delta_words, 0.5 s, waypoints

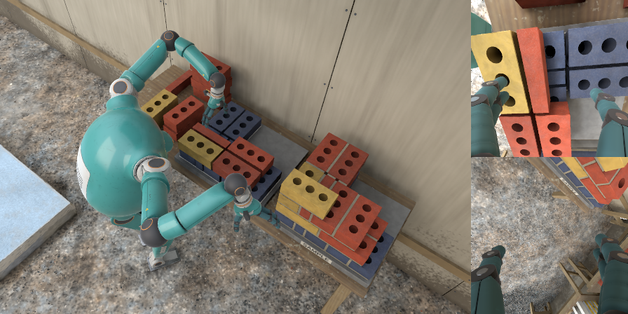R 118 1238 620, 34 93 -12, 94 -35 0, 126, tips 0 -75 146, 12 74 147, -12 74 147. L -47 1446 1308, -5 100 -5, 72 7 69, 121, tips 0 70 146, 12 -69 147, -12 -69 147. Base. Camera 1704, 3 80 59, 100 -4 0

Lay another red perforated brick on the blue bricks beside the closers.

R right 0 L left 21 up 42 away 188 ccw 4 close 1t500499500i500500500m500500500 B500500500
